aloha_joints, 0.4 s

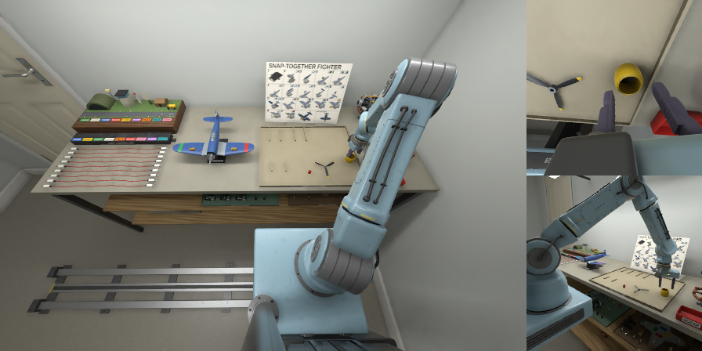R joints 24 48 -3 100 -5 38 -60, 538 -234 62, 0 0 -100, 35 -94 0, 49. Torso joints 549. Base. Camera 9 184 722, 53 0 -85, -1 -100 0
[0.420, 0.830, -0.053, 1.743, -0.095, 0.661, -1.046, 0.68, 0.549, 0.000, 0.000, 0.000]

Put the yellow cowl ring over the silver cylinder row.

[0.425, 0.878, -0.047, 1.740, -0.081, 0.610, -1.034, 0.68, 0.549, 0.000, 0.000, 0.000]
